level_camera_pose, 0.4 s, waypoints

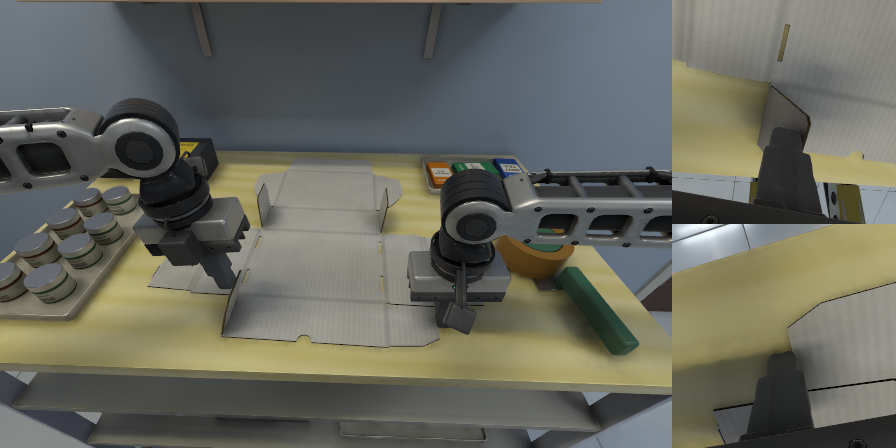R 159 395 240, 9 100 -1, -99 9 7, 0. L -154 331 262, 13 99 -1, 99 -13 -7, 0. Base. Head 0 41. Camera 408, 0 66 75, 100 0 0
R540599310509600499401509507000 L461583316513599499599487493000 B500500500 E500500

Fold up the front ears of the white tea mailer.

R539599310509600500401509507000 L469595315524597498597476494000
